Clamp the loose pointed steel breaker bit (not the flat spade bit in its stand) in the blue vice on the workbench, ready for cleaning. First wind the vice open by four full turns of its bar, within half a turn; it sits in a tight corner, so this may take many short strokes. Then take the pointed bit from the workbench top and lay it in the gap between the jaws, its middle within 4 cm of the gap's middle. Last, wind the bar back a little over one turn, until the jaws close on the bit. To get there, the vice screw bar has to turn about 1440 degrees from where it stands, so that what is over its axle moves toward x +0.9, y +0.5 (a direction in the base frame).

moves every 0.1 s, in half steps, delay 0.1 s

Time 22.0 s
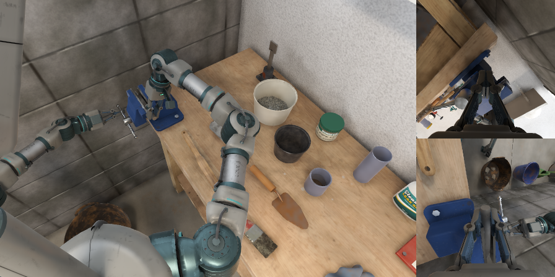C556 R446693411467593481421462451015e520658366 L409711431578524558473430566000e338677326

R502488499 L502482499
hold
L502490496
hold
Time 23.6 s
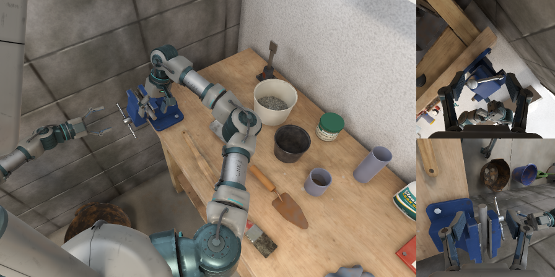C556 R448687410467592480422462450082e521655366 L394711419578524558472430566084e325675314

R516424475 L471484462
R516428478 L478486472
R511440481 L486490478
R509454485 L493492488
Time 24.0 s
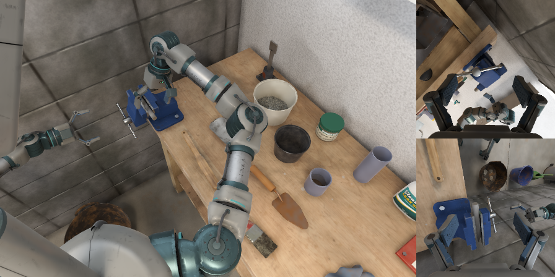C556 R450672405467593481422462450096e524649366 L387708411577524558472430566096e318673306

R509466488
R505480494
hold
hold
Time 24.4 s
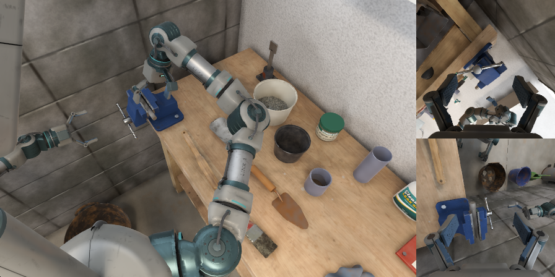C556 R452665403467592480422462450096e524645365 L386707410578524558472430566096e317673305

hold
L502496499
hold
hold
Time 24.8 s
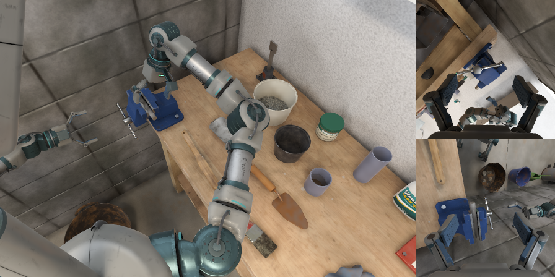C556 R452665403467592480422462450096e524645365 L386707410578524558472430566096e317673305

hold
hold
hold
hold
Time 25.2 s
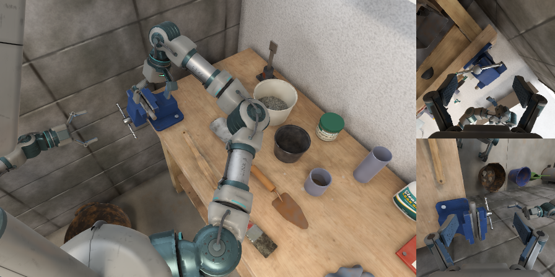C556 R452665403467592480422462450096e524645365 L386707410578524558472430566096e317673305

done
